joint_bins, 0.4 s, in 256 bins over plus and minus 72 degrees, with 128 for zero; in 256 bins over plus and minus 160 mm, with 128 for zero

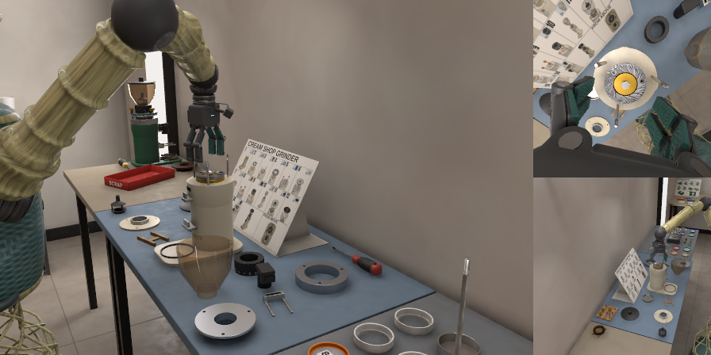R joints 152 41 39 117 -51 -72 -62, 608 -213 286, -1 1 -100, -93 -36 0, 92. Torso joints 507. Base. Camera -122 -1368 594, 61 74 -27, 77 -64 -1

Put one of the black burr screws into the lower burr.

123 117 136 115 136 125 125 179 128 128 128 128
